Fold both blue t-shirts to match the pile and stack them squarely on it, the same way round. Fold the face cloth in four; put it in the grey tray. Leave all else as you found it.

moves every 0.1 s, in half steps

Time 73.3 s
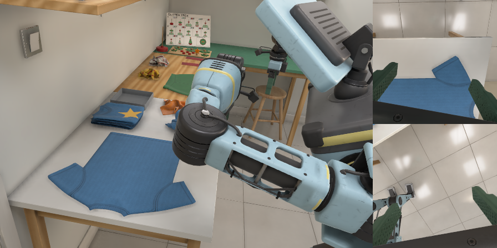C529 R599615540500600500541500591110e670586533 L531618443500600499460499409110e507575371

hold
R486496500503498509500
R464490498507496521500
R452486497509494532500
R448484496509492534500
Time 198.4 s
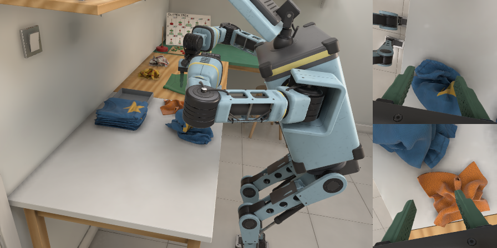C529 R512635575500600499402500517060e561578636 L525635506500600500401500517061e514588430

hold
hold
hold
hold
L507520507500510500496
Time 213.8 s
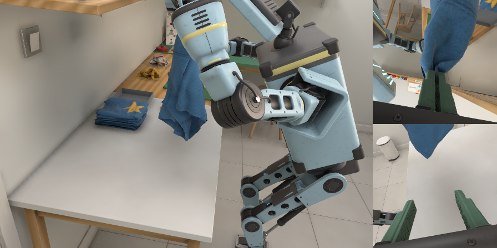C529 R517624552486553416401500517060e582599650 L504537475515550585402500517004e531571399

hold
hold
hold
hold
hold
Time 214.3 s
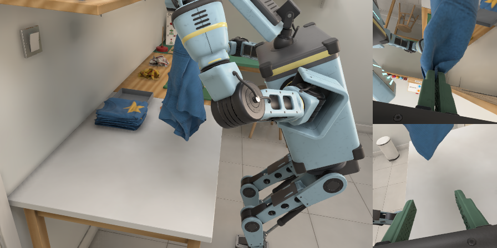C529 R517624552486553416401500517060e582599650 L504537475515550585402500517004e531571399

hold
hold
hold
hold
hold
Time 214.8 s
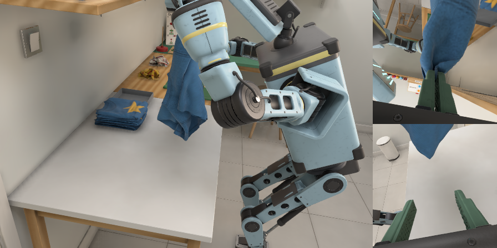C529 R517624552486553416401500517060e582599650 L504537475515550585402500517004e531571399

hold
hold
hold
hold
hold
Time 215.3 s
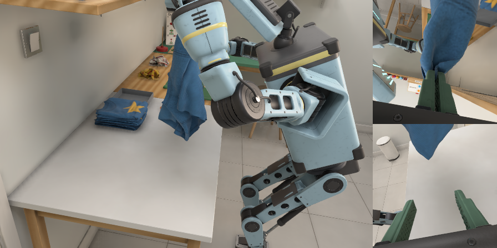C529 R517624552486553416401500517060e582599650 L504537475515550585402500517004e531571399

hold
hold
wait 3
B497503500
B492507500
B485512500
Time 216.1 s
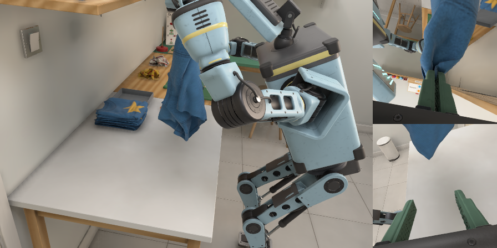C529 R518624551486553416401500517060e583599649 L504537474515550585402501517004e532571398

B478517500
B472522500
R502498498 B468526500
B463530501
B460533501
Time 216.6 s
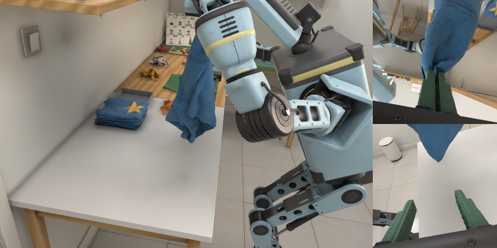C529 R531624536486553416401500517060e596599634 L517537459515550585402501517004e545571383

B457535500
B455536500
B454537500
B454537501
B454536500
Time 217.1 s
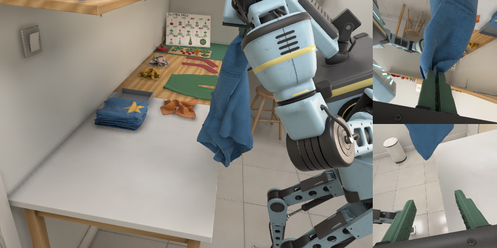C529 R550624515486553416401500517060e616599610 L536537437515550585401500517004e566571360

B456535500
B458533500
B462531501
B466527501
B471523500
